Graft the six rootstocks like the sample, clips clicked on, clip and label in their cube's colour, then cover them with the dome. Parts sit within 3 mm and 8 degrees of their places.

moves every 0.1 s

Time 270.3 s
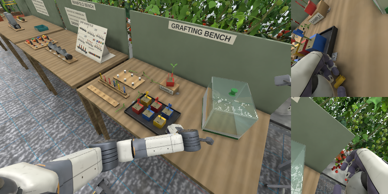C546 R622584325527592529562460567019t516523606i517571607m506544574r490540566l479539559e639573227 L537671337482598501498501400015t517475606i517434607m506456573r490460565l479461558e463624298 E515545

Lt500500501i499497501m500500502r500500502l500500501
Lr500500501l500500501
hold
Lt501495500i501504501
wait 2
Li500505500
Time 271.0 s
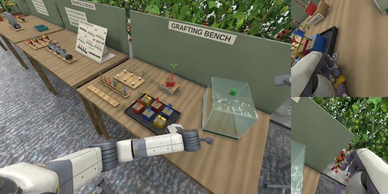C546 R622584325527592529562460567019t516523606i517571607m506544574r490540566l479539559e639573227 L537671337483598501498501400009t518470607i518436608m506456574r490460566l479461559e463624298 E515545

Lt500499500i500505500
Lt499503500i500505500
L500501500t500501499i500501500
Lt500498498i500501499m500500498r500500499l500500499
Li500502499m500500497r500500497l501500497
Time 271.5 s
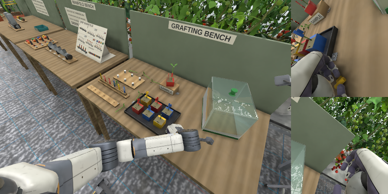C546 R622584325527592529562460567019t516523606i517571607m506544574r490540566l479539559e639573227 L537671337482598501498501400008t517471606i518440607m506456574r490460566l478461559e463624298 E515545

Lt500496499i500503499m500500497
Lm500500497r500500497l501499497
L500500500m500500497r500500497l501500498
L500499500m500500497l500500498
L500497501i501504498m500500497r500500497l500500498
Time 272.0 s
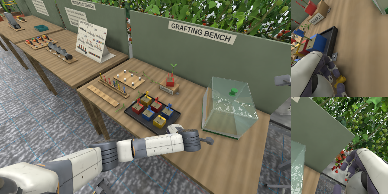C546 R622584325527592529562460567019t516523606i517571607m506544574r490540566l479539559e639573227 L537670337482598501498501400006t517468606i518439608m506456569r490460561l479461555e463624298 E515545

L500495501
L500492501m500500497r500499498l500499498
L500489500t500500499m500499498l500499499
L500485500t500501500i500503498m500499500r500498500l500499500
L500484500m500500502l500500501
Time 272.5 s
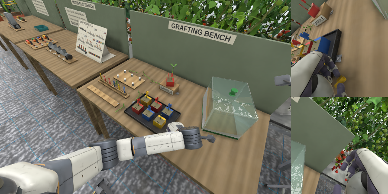C546 R622584325527592529562460567019t516523606i517571607m506544574r490540566l479539559e639573227 L537665337482598501498501400007t518469606i518440607m506455566r490459559l478459553e463624298 E515545

L500486500r500499501e500495506
L500491500t500499500l501500501
L500495500
hold
hold
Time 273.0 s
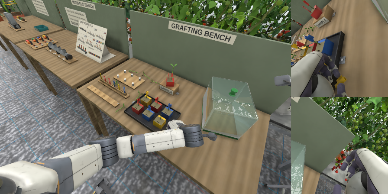C546 R622584325527592529562460567019t516523606i517571607m506544574r490540566l479539559e639573227 L537662337482598501498501400006t518469607i518440607m506456567r490458560l479459554e463622300 E515545

hold
L498493502501500495500
L495485504501499489500
L491479508503499479500
L487477512504499471500
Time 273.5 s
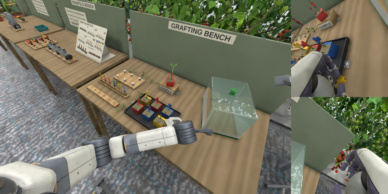C546 R622584325527592529563460567019t516523606i517571607m506544574r490540566l479539559e638573227 L536658339496600502499502400006t518469607i518440607m506456567r490458560l479459554e456624300 E515545

L482475517505499464500
L480474521505499461500e435508485
L480475522506499460500t499498499i501504499e435505480
L480476523506499459500e441504475
L481479523506499458500t499497498i501505498m500500499e450505468
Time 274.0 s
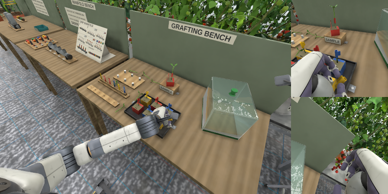C546 R622584325527592529562460567019t516523606i517571607m506544574r490540566l479539559e639573227 L529644350561578512506511401006t518469607i518440608m506456567r490458560l479459554e427627292 E515545

L481481523506499458500i501506497r500500499l500500499e462507464
L483486521506498460500m500500498r499500498e478511461
L485491519506498462500
L488499516506499466500l500500499
L492506512505499471500
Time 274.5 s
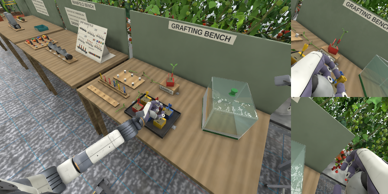C546 R622584325527592529562460567019t516523606i517571607m506544574r490540566l479539559e639573227 L524637359593532518515513402006t518468606i518439608m506456565r490458558l478459553e418633275 E515545

L495513507503499480500
L498516503502499488500
L499512501501500495500t499499500i500504498
Lm500500501r500500501l501500501
Li501504498m500500502
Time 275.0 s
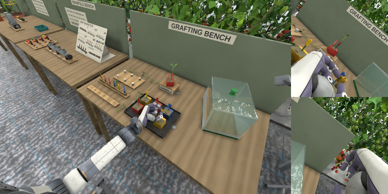C546 R622584325527592529562460567019t516523606i517571607m506544574r490540566l479539559e639573227 L522641361597512519518513402006t517468607i518439608m506456566r490458558l478459553e426638266 E515545

Lr500500502l501500502
Li501505498
hold
Lt501498499i500502500m500500501
L500499501t501498499
